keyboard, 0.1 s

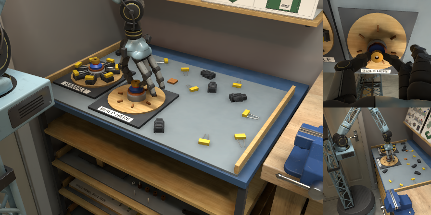R -100 618 1155, 0 100 0, 83 0 -56, 28, tips 0 -27 175, 30 97 175, 0 24 178, -30 100 174. Camera 718, 0 54 84, 100 0 0

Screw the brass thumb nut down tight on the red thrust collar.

> e5 x15 index 0 -2 1 ring 0 -1 1
